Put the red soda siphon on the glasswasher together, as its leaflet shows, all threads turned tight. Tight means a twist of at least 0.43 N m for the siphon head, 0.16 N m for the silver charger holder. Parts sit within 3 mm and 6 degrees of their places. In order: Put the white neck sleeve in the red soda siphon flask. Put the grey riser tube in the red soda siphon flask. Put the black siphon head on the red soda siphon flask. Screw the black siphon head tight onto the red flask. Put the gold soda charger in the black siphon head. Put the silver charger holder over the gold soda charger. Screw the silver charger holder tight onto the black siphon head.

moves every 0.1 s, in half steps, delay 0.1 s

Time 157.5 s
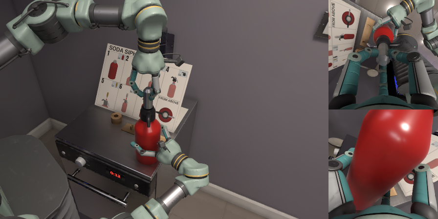C538 R495657408430500572572500570086t500432646i528532646m471532646e483665321 L495605403500600500534500406023t500520645i517490645m483490646e425554410

L496498499500638500500
L496498499500636500500
L496498499500636500500
L496498499500612500500
L496496499500572500500
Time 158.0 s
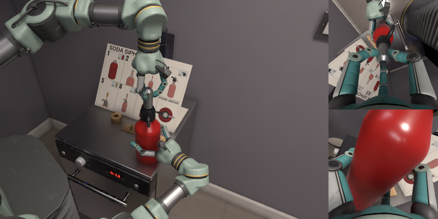C538 R495657408430500572572500570086t500432646i528532646m471532646e483665321 L495605403500600500448500415023t500520645i517490645m483490646e425554410

hold
hold
hold
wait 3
L496496499500496500500t500488494i485510491m517508491
L496496499500492500500t500499500i499500500m501500500
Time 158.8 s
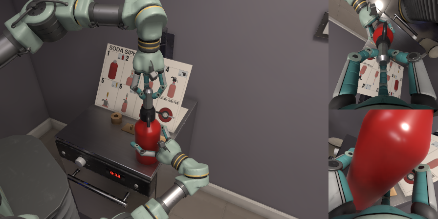C538 R495657408430500572572500570086t500432646i528532646m471532646e483665321 L495605403500600500424500435023t500520645i517490645m483490646e425553410

L496496499500478500500t500501500i501499500m499499500
L496498499500462500500t500503500i502499500m498499500
L497498500500426500500t500503499i502499499m498499499e507514500
L497498500500394500500
L496498499500372500500t500501500
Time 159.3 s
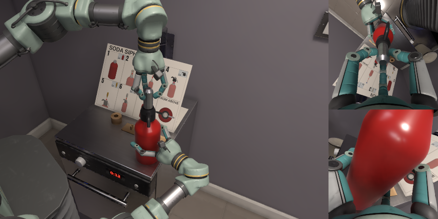C538 R495657408430500572572500570086t500432646i528532646m471532646e483665321 L495605403500600500446500416031t500524645i521488646m480488646e425554410

L496498499501362498500i501499501m498499501
L496498499501360498500t500502501i502499501m497499501
L496498499501358498500t500502501i502499501
L496498499500358500500t500502501
L496498499500358500500
